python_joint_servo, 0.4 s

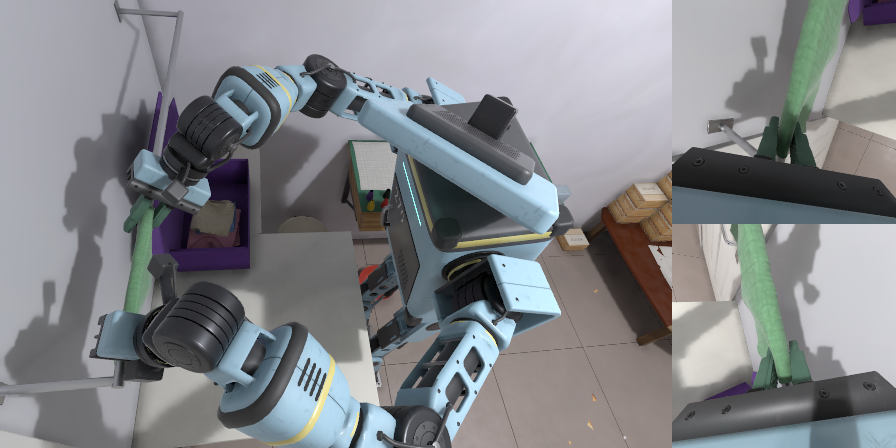R joints 125 -7 -89 46 -90 66 -39, 619 112 562, 61 34 -72, 76 -1 65, 16. L joints 118 45 -76 75 -96 81 -62, 618 313 563, 63 -15 -76, -77 0 -64, 16. Torso joints 512. Base. Camera 419 498 1139, -18 -54 -82, -98 12 13
right.servo_j([2.176, -0.115, -1.553, 0.806, -1.568, 1.160, -0.687])
right.gripper.move(0.016)
left.servo_j([2.060, 0.788, -1.326, 1.313, -1.674, 1.416, -1.080])
left.gripper.move(0.016)
torso.move(0.512)
base.move(0.000, 0.000, 0.000)

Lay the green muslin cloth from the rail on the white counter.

right.servo_j([2.186, -0.106, -1.550, 0.829, -1.567, 1.170, -0.672])
right.gripper.move(0.014)
left.servo_j([2.070, 0.798, -1.322, 1.333, -1.668, 1.433, -1.069])
left.gripper.move(0.013)
